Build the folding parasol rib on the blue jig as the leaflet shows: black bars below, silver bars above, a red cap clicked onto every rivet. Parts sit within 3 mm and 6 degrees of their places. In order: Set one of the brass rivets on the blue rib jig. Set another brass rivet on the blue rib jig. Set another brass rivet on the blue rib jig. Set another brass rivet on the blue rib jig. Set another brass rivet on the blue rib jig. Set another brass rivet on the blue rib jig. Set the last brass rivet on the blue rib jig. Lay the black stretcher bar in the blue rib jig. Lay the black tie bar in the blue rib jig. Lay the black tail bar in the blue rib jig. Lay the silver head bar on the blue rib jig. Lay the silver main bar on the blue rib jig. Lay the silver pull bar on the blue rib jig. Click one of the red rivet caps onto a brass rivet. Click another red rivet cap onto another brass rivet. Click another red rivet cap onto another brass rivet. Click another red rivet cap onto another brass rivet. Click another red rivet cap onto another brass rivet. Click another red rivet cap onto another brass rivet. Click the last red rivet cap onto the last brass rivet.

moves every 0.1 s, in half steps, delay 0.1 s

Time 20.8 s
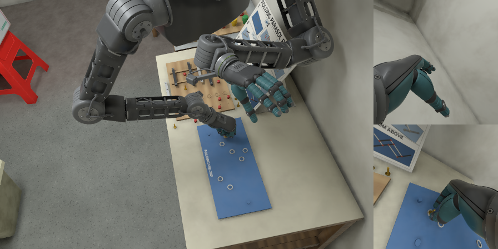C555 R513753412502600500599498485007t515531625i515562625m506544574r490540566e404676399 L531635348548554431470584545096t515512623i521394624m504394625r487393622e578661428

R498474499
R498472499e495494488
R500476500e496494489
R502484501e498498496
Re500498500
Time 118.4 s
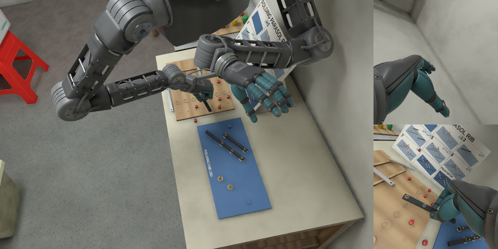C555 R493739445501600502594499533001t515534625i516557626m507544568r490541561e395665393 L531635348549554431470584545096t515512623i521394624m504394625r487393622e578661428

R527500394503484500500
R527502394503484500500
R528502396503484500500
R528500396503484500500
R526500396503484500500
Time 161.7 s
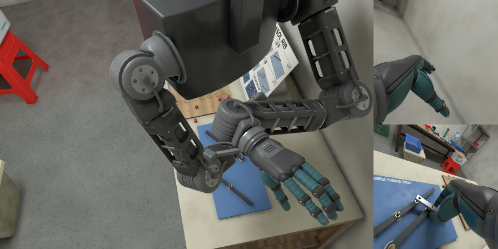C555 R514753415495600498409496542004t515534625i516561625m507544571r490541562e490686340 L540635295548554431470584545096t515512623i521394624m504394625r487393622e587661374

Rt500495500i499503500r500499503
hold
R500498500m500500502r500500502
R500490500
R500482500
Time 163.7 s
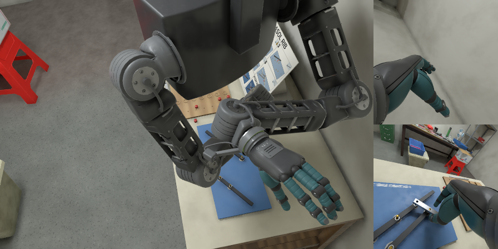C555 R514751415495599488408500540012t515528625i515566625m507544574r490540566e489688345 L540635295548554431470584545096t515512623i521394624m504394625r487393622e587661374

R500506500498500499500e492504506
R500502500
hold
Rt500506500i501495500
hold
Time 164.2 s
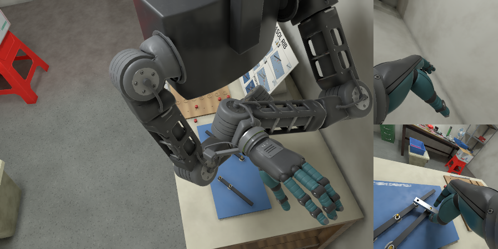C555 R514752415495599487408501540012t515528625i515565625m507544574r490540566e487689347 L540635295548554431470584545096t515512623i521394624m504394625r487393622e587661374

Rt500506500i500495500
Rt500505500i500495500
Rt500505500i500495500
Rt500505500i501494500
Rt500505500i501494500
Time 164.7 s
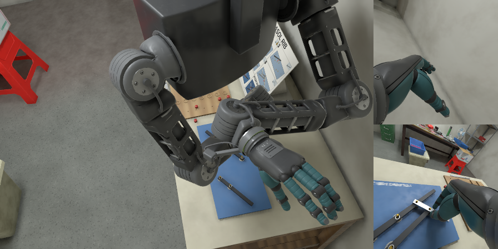C555 R514752415495599487408501540000t515536625i516558626m507544574r490540566e487689347 L540635295548554431470584545096t515512623i521394624m504394625r487393622e587661374

Rt500503499i500496499m499499499
Ri500497498m500499498r500500498
Rm500500497
Rt500505499i501496499r500500498
Rm500500498r500500498
hold
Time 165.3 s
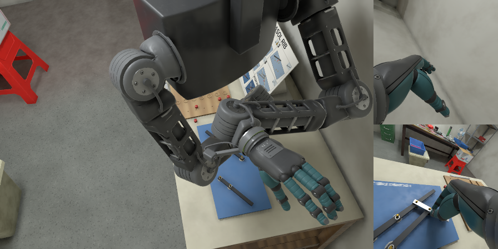C555 R514752415495599487408501540000t515540624i516553625m507544571r490540564e487689347 L540635295548554431470584545096t515512623i521394624m504394625r487393622e587661374

hold
Rt500499500i500501500m500500501r500500501
R500500500t500493500i499507500m500500502r500500503e488506508
Rt500488500i498512500m500500504e484508513
R497498500t500494500i499506500r500500503
R500488500t500496500i499504500e492504503
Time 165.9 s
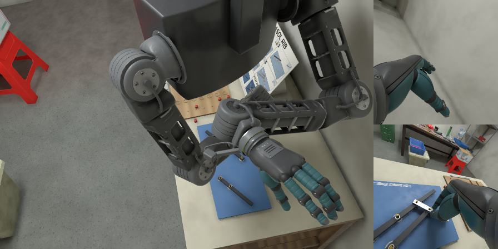C555 R514752415495599487408501540001t515535624i516558625m507543573r490540565e486690348 L540635295548554431470584545096t515512623i521394624m504394625r487393622e587661374

R501478498
R500476500
R500480500
R500488500
hold
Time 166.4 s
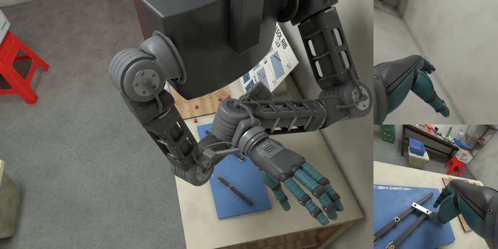C555 R514747415495599487408501540007t515531624i515562625m507543575r490540566e485691348 L540635295548554431470584545096t515512623i521394624m504394625r487393622e587661374

hold
hold
R500496500500506500500t500503499i500498499r500500499
R497490503500512500500t501511497i502491497m500500498r500500498
R492486506502522501500t500504499i500497499m500500499r500500499
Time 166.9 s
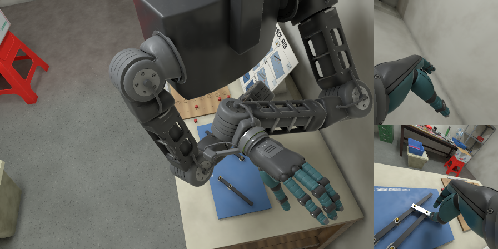C555 R514746415495599487410501543005t515533624i516561625m507543575r490540566e484691348 L540635295548554431470584545096t515512623i521394624m504394625r487393622e587661374

R488486511503530500500t501511497i502490497m500500497r500500498
R484486515501536498500t502517493i503484493m500500497r500500497
R479488519501538498500t502520491i503481491m500500497
R475490523501538498500t499494502i498507502m500500502r500500502
R470492527501536498500t499494502i497506502m500500501r500500501
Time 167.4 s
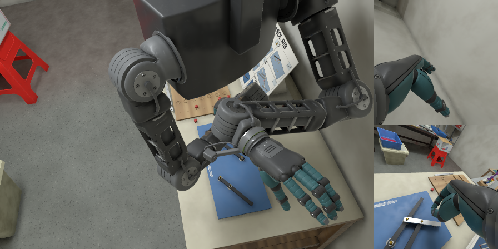C555 R509742419492599491427501568000t516543621i521552622m507544571r490540562e475693346 L540635295548554431470584545096t515512623i521394624m504394625r487393622e587661374

R467494530503536500500t498490503i496510503m500500503r500500503
R466494531501538498500t499493502i498505502
R464496533501538498500
R464496533501538498500
R463498531501538498500
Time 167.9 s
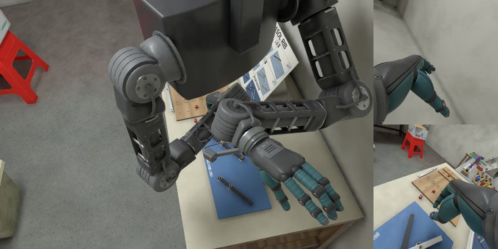C555 R500741428491599495455500589005t515533624i516561626m507543574r490540566e459694347 L540635295548554431470584545096t515512623i521394624m504394625r487393622e587661374

R463498531501538498500
R464498533500538497500
R464498533500536497500t500501500
R463500534503536497500
R463500534503538497500
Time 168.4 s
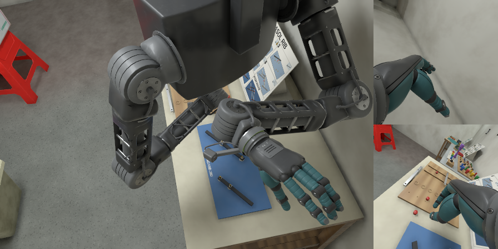C555 R490740437492600498488501599005t515533624i516561626m507543574r490540566e441692349 L540635295548554431470584545096t515512623i521394624m504394625r487393622e587661374

R464500533500538497500
R464500533500538497500
R464500533500538497500
R463500531500538497500
R464500533500538497500
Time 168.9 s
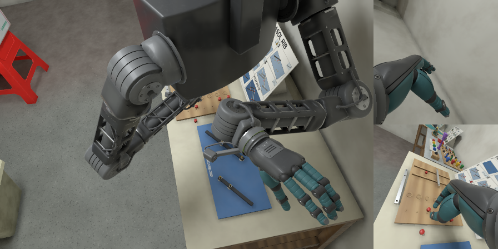C555 R481740446494600501524500597004t515533624i516561626m507543574r490540566e423685354 L540635295548554431470584545096t515512623i521394624m504394625r487393622e587661374

R464500533498538499500
R463500534498538499500
R463502534497538497500
R463502531497538497500
R464502533500538497500
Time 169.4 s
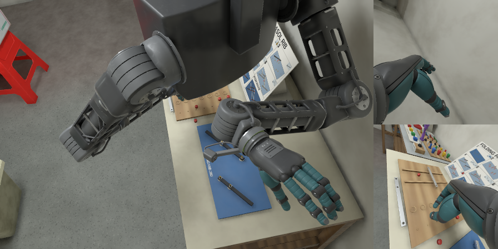C555 R471740455496600502557501582004t515533624i516561626m507543574r490540566e407674364 L540635295548554431470584545096t515512623i521394624m504394625r487393622e587661374

R464502533500536497500
R464502533497536497500
R464504533497538497500
R464506533497538497500
R466508531497538497500
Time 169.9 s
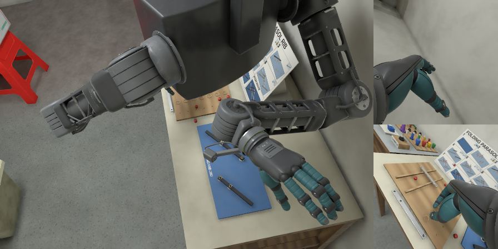C555 R461741463498600502581500558004t515533624i516561626m507543574r490540566e396661377 L540635295548554431470584545096t515512623i521394624m504394625r487393622e587661374

R468508531498538499500e504494532
R473510529498538499500e515512523
R479512522497536500500e518514526
R483514517497530500500
R487518512498522499500
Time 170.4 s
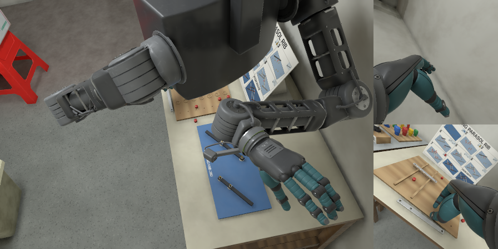C555 R453744471499600500596500528004t515533624i516561626m507543574r490540566e397659386 L540635295548554431470584545096t515512623i521394624m504394625r487393622e587661374

R492526506500512500500
R499532502500504500500
R500528500
R500522500
R500518500
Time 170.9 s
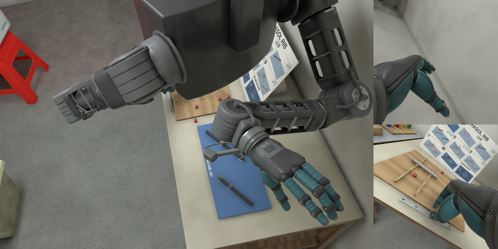C555 R452751472500600500598500520004t515533624i516561626m507543574r490540566e400662389 L540635295548554431470584545096t515512623i521394624m504394625r487393622e587661374

R500514500
hold
hold
hold
Rt500505500i500495500
hold
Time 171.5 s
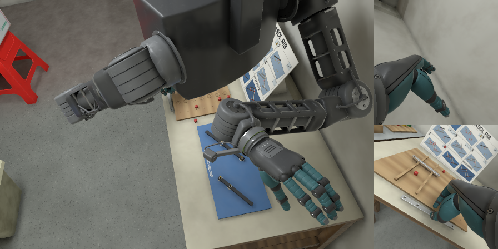C555 R452753472500600500598500520004t515534624i516561626m507543574r490540566e402663390 L540635295548554431470584545096t515512623i521394624m504394625r487393622e587661374

Rt500505500i500495500
Rt500505500i500494500
Rt500505500i501494500
Rt500501499i500496499
R500504500t501507498i502492497m500500499r500500499
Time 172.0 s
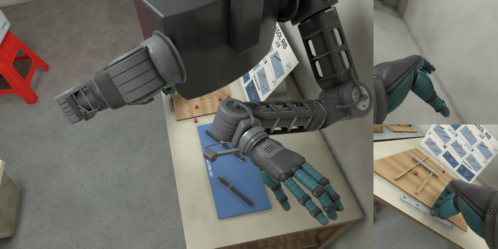C555 R452753472500600500598500520000t515541625i516553626m507543574r490540566e402663390 L540635295548554431470584545096t515512623i521394624m504394625r487393622e587661374

R500508500t501506498i501494498m500500497r500500497
R502512501
R503516500m500500497r500500497
R501516498m500500497r500501498
R500512500r500501498
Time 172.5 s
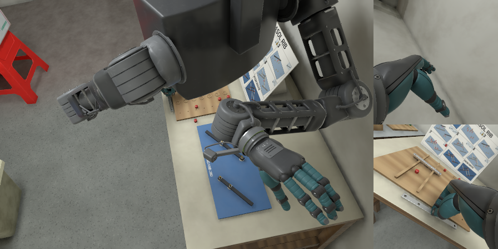C555 R452756472500600500598500520000t515541624i516552626m507544570r490540562e403664390 L540635295548554431470584545096t515512623i521394624m504394625r487393622e587661374

R494506500t500505499
R487506497t501509497i501491497
R480506496t502510497i502489496m500501498r500500498
R477506493t502511496i502487495m500500497r500501497
R480500493t502508497i502489496m500500498r500500498
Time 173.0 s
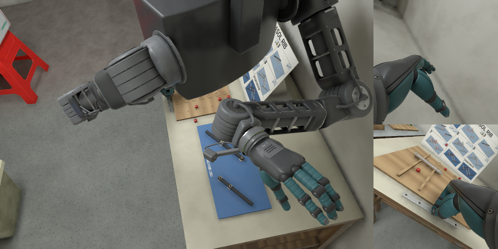C555 R449757472500600500598500520000t514543624i516553626m507544567r490541560e403665390 L540635295548554431470584545096t515512623i521394624m504394625r487393622e587661374

R488490495t501500499i500498499m500499503r500499502
R497476497t501492500i499509500m500500506r500498506
R500464500t500489500i498513501m500500506r500499507
R500466500i499509500m499500505
R500474500
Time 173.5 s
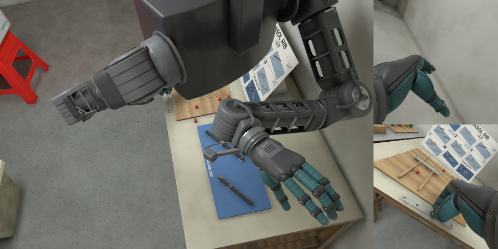C555 R447751471500600500598500520003t515534624i515561626m507544572r490540565e400662388 L540635295548554431470584545096t515512623i521394624m504394625r487393622e587661374

R500486500
R500494500
hold
hold
hold
R503498500
